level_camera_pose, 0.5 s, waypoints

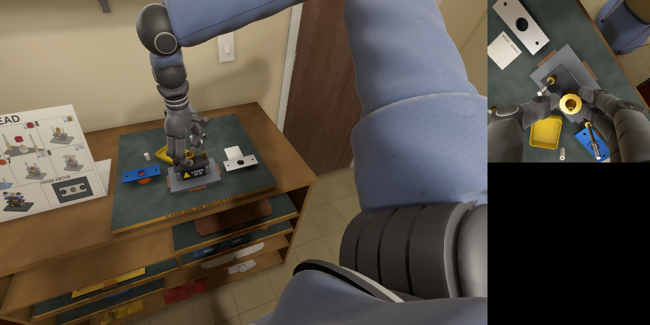R -175 465 509, 0 100 0, -38 0 -92, 29, tips 0 -26 176, 15 25 178, -15 26 178. Base. Camera 587, 0 70 71, 100 0 0
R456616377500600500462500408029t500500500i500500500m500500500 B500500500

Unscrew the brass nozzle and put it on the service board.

R456616377500600500507500400010t500511497i500489497m500490497
